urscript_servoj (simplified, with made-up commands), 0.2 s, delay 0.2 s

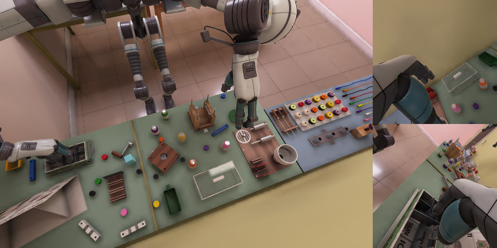R joints 108 80 -82 98 125 -65 -90, 648 -453 54, 18 4 -98, -5 100 3, 16, tips 21 41 153, 29 75 155, 6 80 156. L joints 110 55 -51 118 63 -97 52, 724 238 300, 0 0 -100, -100 0 0, 119, tips 22 14 152, 30 -130 154, 6 -130 154. Torso joints 293. Base. Camera 957 14 767, -41 12 -91, 27 96 0
right: servoj([1.8935, 1.4014, -1.4396, 1.7106, 2.1759, -1.1388, -1.5751])
right: rq_move(221)
right: set_thumb([0.021, 0.041, 0.153])
right: set_index([0.029, 0.075, 0.155])
right: set_middle([0.006, 0.080, 0.156])
left: servoj([1.9242, 0.9529, -0.8851, 2.0618, 1.0936, -1.6885, 0.9034])
left: rq_move(0)
left: set_thumb([0.022, 0.014, 0.152])
left: set_index([0.030, -0.130, 0.154])
left: set_middle([0.006, -0.130, 0.154])
set_torso([0.293])
set_base([0.000, 0.000, 0.0000])

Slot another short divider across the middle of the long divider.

right: servoj([1.8950, 1.4298, -1.4311, 1.7632, 2.1341, -1.0974, -1.5793])
right: rq_move(226)
right: set_index([0.030, 0.074, 0.155])
right: set_middle([0.006, 0.075, 0.155])
left: servoj([1.9242, 0.9534, -0.8850, 2.0628, 1.0933, -1.6886, 0.9037])
set_base([0.000, 0.000, 0.0001])
